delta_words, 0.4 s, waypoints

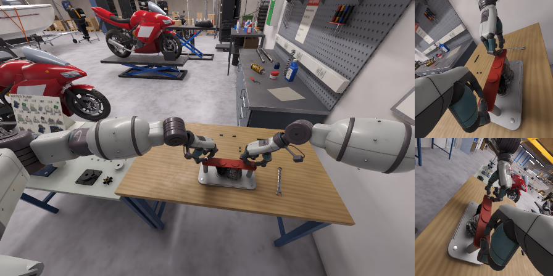R 219 556 390, 1 100 1, -96 1 30, 6, tips 24 40 133, 27 77 135, 9 54 92. L -9 555 418, 0 100 0, -84 0 -54, 6, tips 24 -40 133, 26 -77 135, 9 -55 92. Base. Camera 670, 0 70 72, 100 0 0

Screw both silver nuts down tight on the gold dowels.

R left 2 near 2 tipnear 1 ccw 39 open 1t500499501m500500500 L down 1 ccw 38 open 1t500500500i500501500m500500500 B500500500
